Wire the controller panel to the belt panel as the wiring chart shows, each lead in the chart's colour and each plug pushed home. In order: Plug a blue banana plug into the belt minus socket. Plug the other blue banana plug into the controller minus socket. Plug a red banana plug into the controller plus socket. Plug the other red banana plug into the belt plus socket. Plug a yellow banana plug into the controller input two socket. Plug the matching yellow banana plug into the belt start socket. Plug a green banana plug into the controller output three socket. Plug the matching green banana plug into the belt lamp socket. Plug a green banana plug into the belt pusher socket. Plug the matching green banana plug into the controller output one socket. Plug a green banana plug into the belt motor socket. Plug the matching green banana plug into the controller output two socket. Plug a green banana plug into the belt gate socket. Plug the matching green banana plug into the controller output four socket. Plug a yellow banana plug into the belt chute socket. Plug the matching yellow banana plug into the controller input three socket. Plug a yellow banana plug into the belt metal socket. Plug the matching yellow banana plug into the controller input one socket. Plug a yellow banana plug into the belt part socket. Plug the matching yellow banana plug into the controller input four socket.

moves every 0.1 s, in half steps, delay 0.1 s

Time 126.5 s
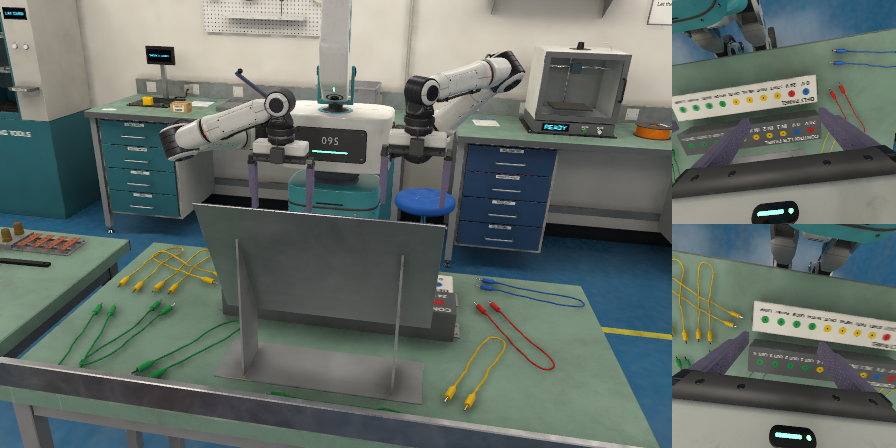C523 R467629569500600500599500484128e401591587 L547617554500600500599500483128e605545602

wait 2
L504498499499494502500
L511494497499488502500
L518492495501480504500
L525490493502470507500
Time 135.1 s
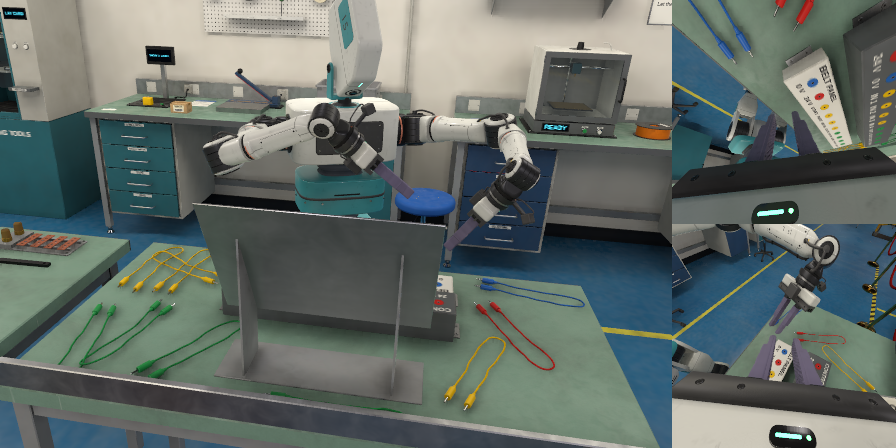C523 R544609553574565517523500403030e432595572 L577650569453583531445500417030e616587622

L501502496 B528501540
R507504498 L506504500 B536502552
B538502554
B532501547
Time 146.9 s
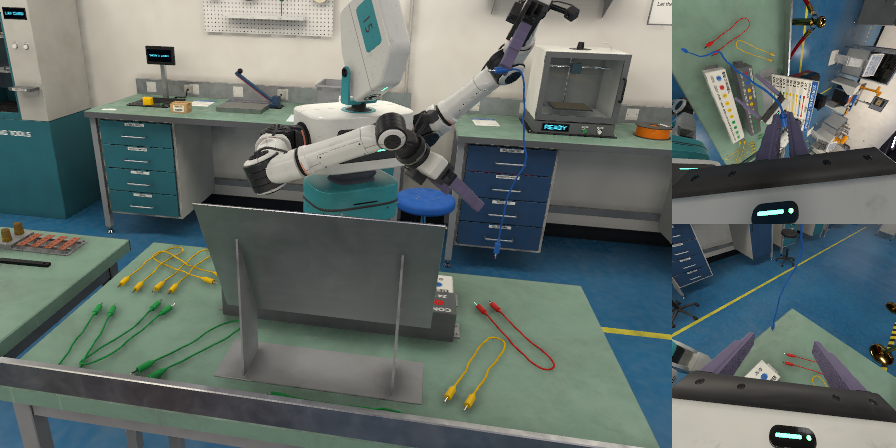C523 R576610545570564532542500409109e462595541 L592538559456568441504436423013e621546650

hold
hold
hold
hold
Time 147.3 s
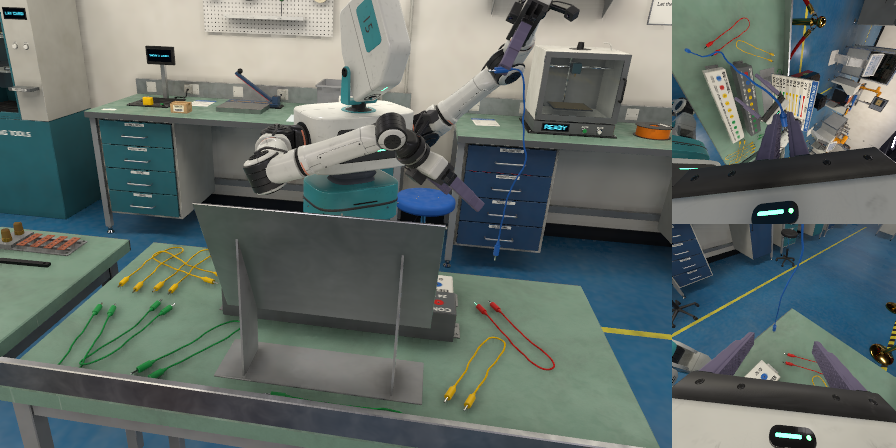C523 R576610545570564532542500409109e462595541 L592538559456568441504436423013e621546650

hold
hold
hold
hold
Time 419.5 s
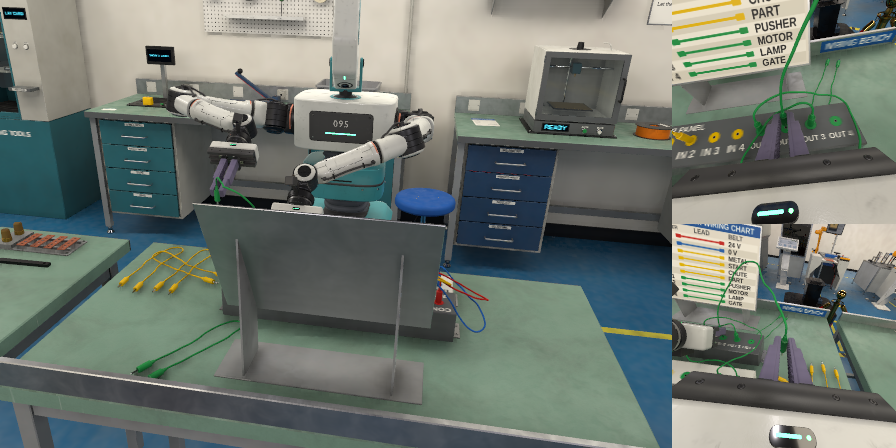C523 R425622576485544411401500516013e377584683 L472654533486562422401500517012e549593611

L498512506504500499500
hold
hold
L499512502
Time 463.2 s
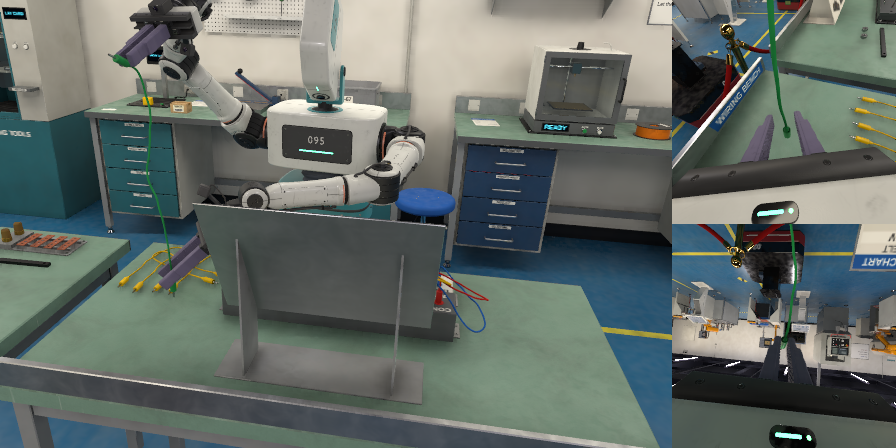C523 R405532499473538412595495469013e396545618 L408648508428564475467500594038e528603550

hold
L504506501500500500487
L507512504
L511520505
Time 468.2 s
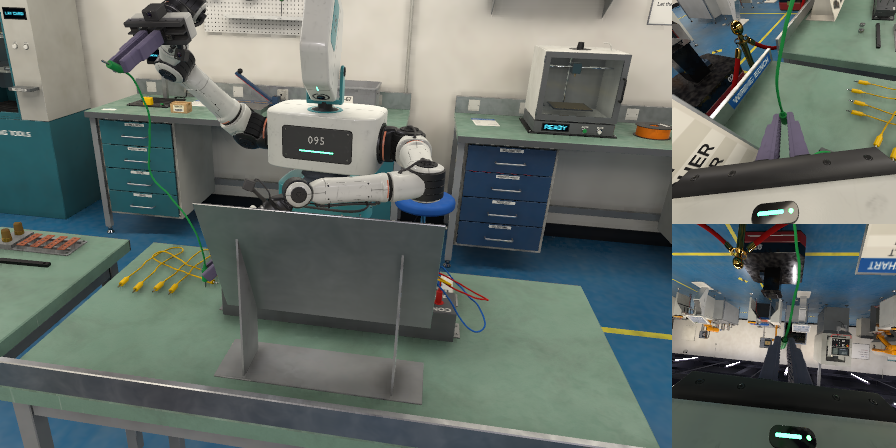C523 R401535500473538411595495469013e393546619 L434643508428564474467500594012e553600546

R481534501 L605456491502502499500
R483556501 L593456494
R485582502 L580458496
R485604500 L571460500
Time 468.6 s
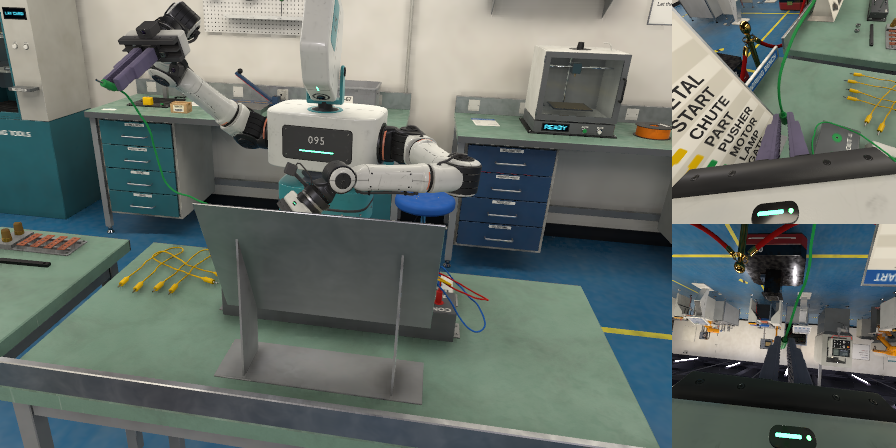C523 R397545500473538411595495469013e388550621 L456633507428564475467500594012e573597549

R488616499502500499500e461536513 L565460500e554482522
R490620499e466536511 L563460500
R492618500501500498500e467540507 L562462502
R497608503499502489500e472540504 L558468500502494499500
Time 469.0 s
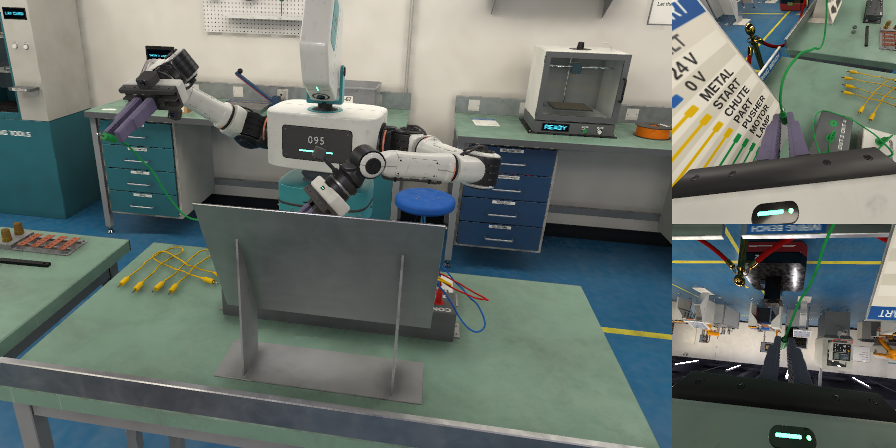C523 R395574500473538412595494469013e377560625 L472623507428564475467500594012e588593555

R505592506499504481500e479534502 L551476498503486497500
R518570511497510466500 L540490493507472492500
R530550517494514450500 L530504490510456488500
R536540521494518442500 L522512488510446486500
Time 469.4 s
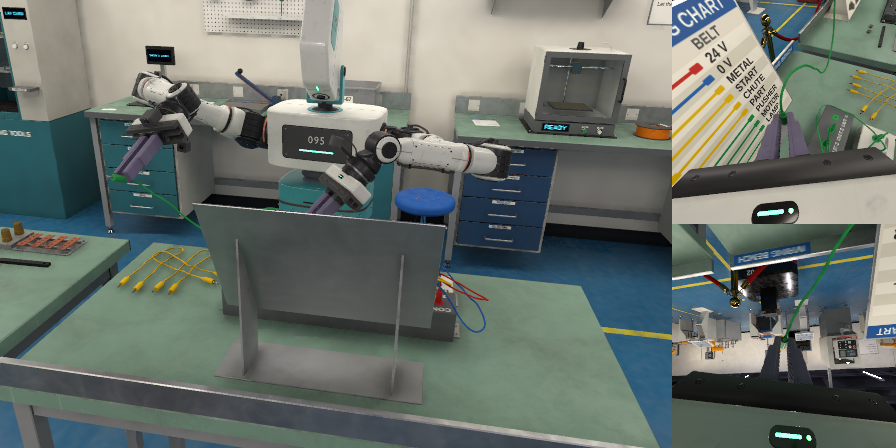C523 R397589502476541412590475464013e374566625 L481620506435568467453498588012e592590558

R537536521495518440500 L520516487508440488500
R540534520495520438500 L522516488507438490500
R540534520497520439500 L522516488504438493500
R540534520499522439500e494514498 L522516488500436494500
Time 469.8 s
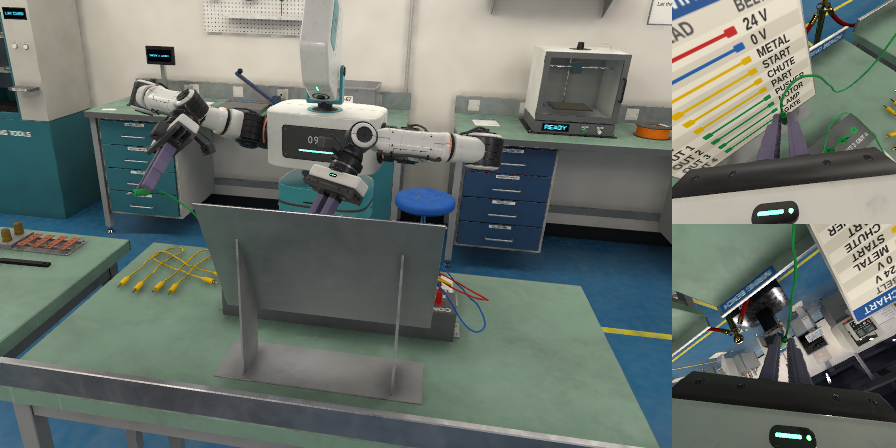C523 R406597507484547413563438454013e371571624 L485624504460575447419498559012e586584555

R539534522499522439500e496512499 L522514488497436495500
R539534522498524441500 L522512490492436498500
R539536522500524442500 L521512492490438499500
R540534520503524440500 L521512492487440500500
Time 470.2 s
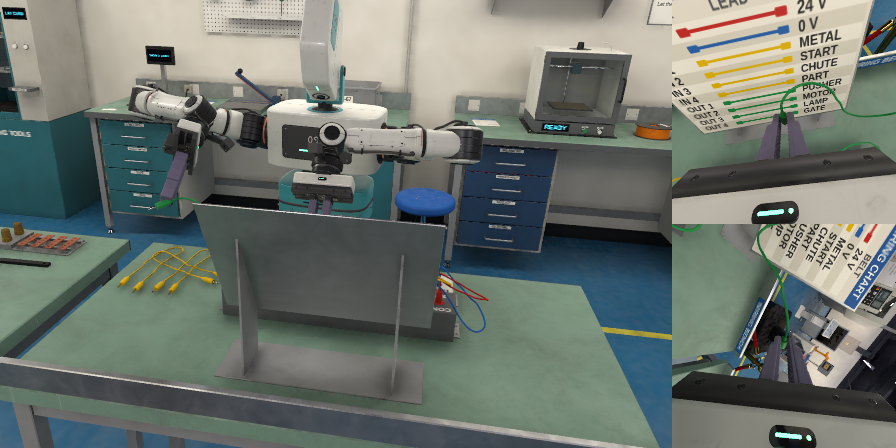C523 R414604512491553415521418447013e370574624 L490627501491573433401502515012e573579551

R540534520505526441500 L521512494485446500500e430494490
R540534520505526441500 L516508496487458500500e445494494
R541534523506526443500 L509502498492472500500
R539534522508528444500 L504502499
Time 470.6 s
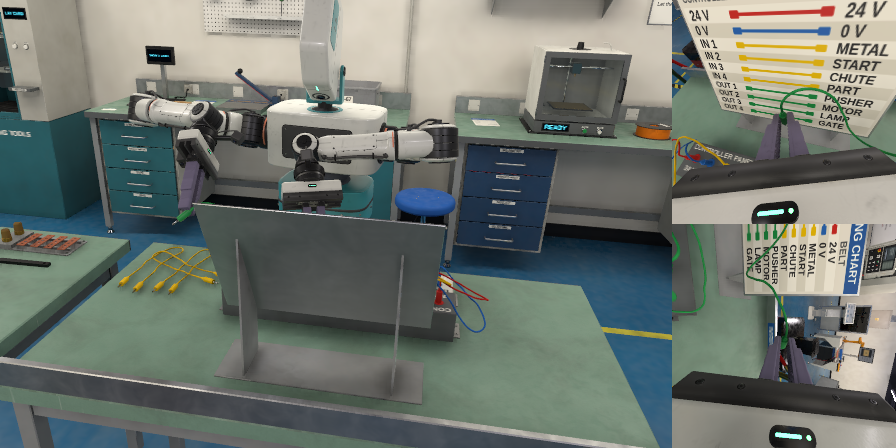C523 R423612516499558418473421444013e369579622 L494629500517567427402501479012e559578549

R541534523508530444500 L502502501
R542534521508530444500e500518492
R539534522510530445500e500516494
R539534522512530445500
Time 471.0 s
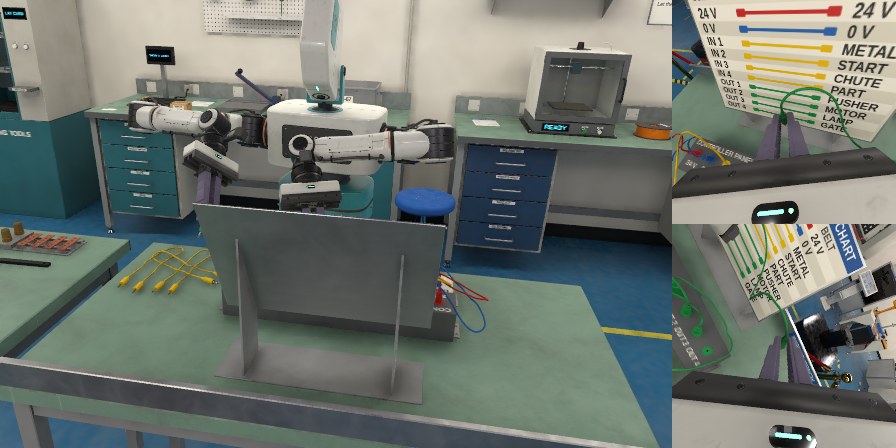C523 R433620522507563422428450452012e369584620 L495629500519566428403501476012e557578549

R539534522514530446500
R537534521515532448500
R536530519514530452500
R527522514511522464500
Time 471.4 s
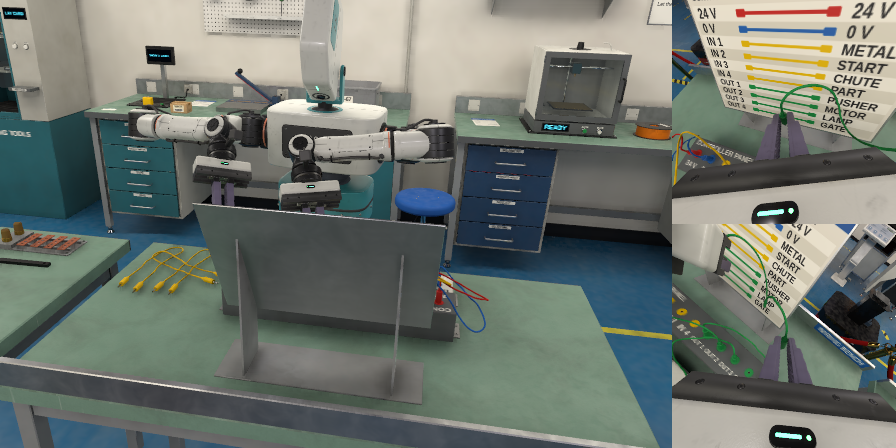C523 R441627526515567427406487469012e369590618 L495629500519566428403501476012e557578549

R518514509507514477500
R509508505503506488500
R504502501501502496500
hold
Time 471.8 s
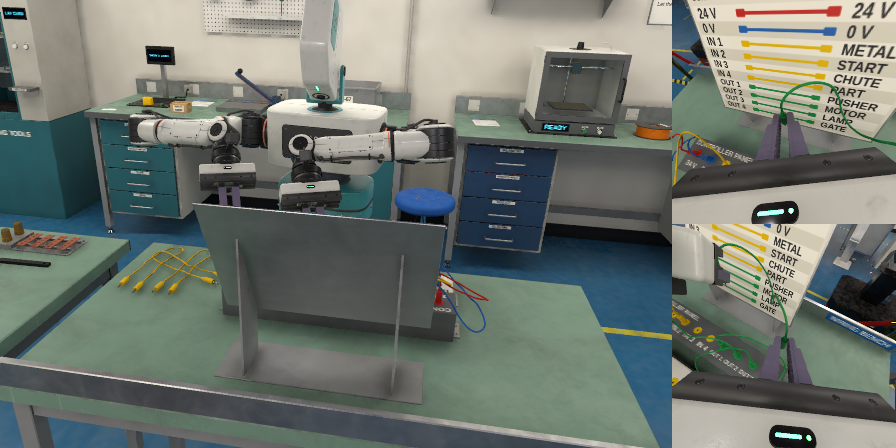C523 R444629528518567428403498475012e369591617 L495629500519566428403501476012e557578549

hold
B496500496
B486500485
R499498504 B473501469
R498496508 L498496506 B460502454
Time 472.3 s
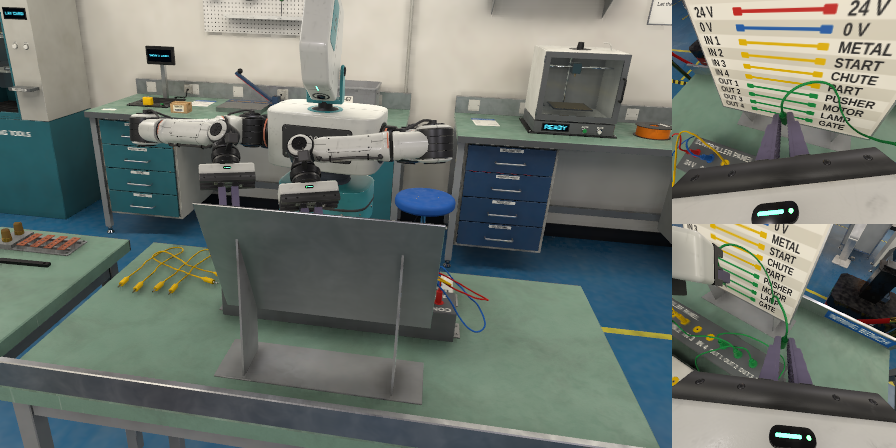C523 R442630530516568428403499477012e369591622 L492629502517567428403501478012e555578550

L496496505 B450502442
R499498504 B444503434
B442504431
R500500500500502500500 B443504433
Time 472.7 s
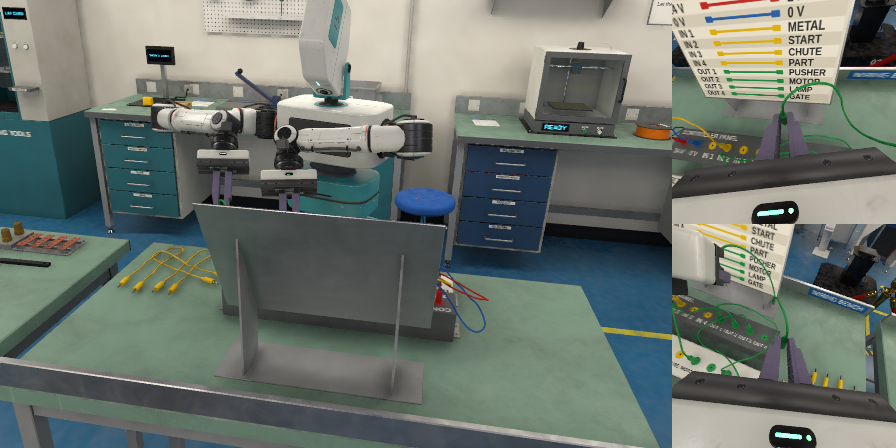C523 R428629567502567426400499496012e376592676 L472629528503566425400501497012e541578565

B448503440
R501500498 B457502449
B468501462
R499502496 B482501478
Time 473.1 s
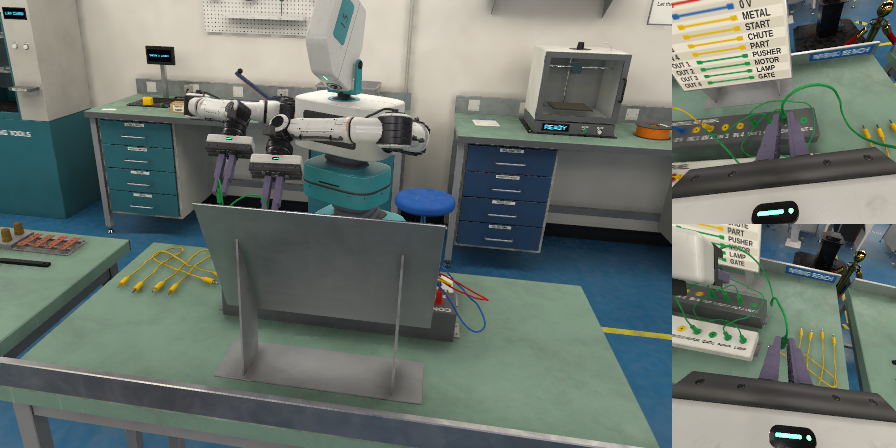C523 R422629597490567426401498513012e386592707 L460628553491566425401501513012e535578575

L501504496
R500504492 L502504494502500501500
hold
hold
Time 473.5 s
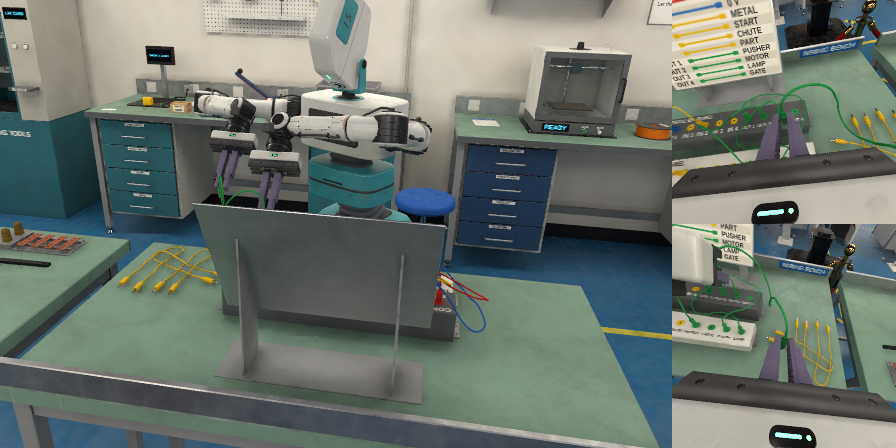C523 R422629604487567427401498517012e390591715 L457629558488566426401501517012e534578578

R501498504
hold
R500500500500498500500
hold
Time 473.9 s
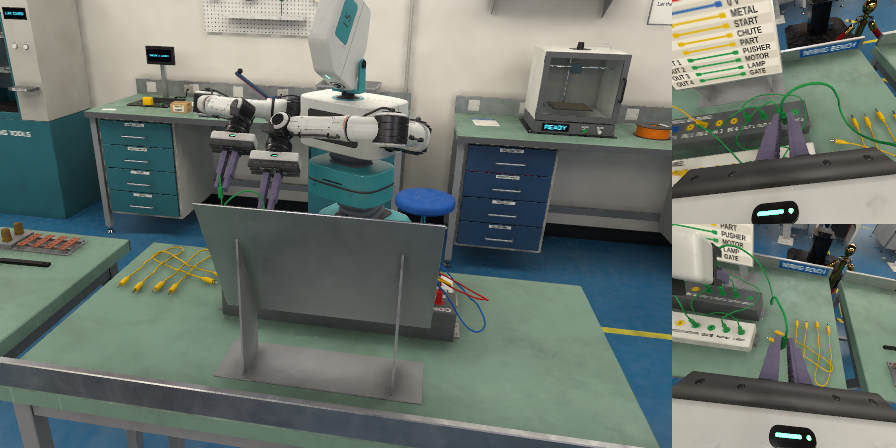C523 R422629604487567427401498517012e389591715 L457629558488567426401501517012e534578578

hold
hold
R500508500 L492506485
R500514500 L481512465
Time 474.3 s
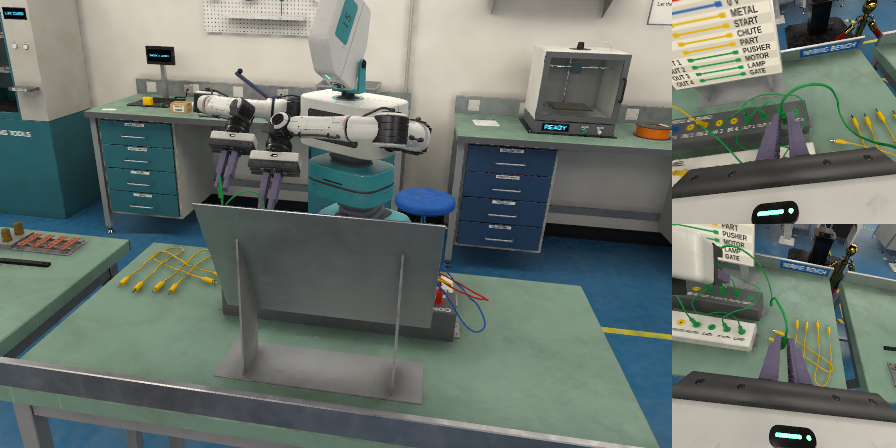C523 R422629604487567427401498516012e389592716 L457629558488567426401501517012e534578578

R500516500 L467526442
R500516500 L459538427
L460556430499502502500
L468568445
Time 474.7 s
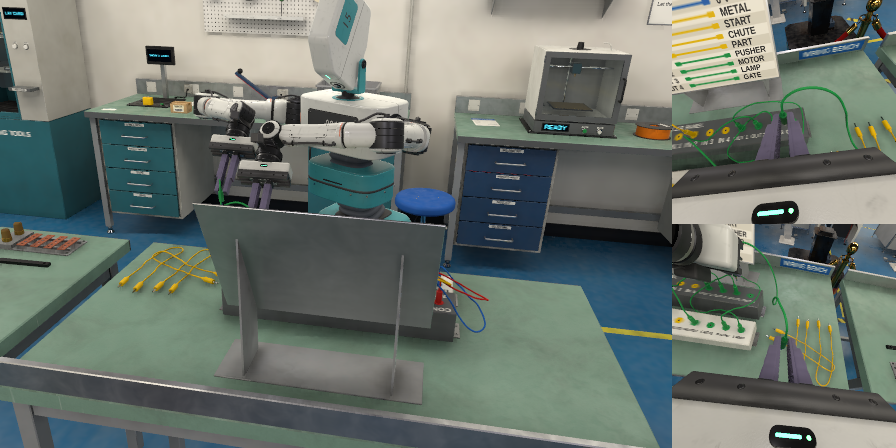C523 R422632604487567427401498516012e389593716 L451634546489567427401501516012e531582578

L480570467
L492564485
L497550495
L498536499
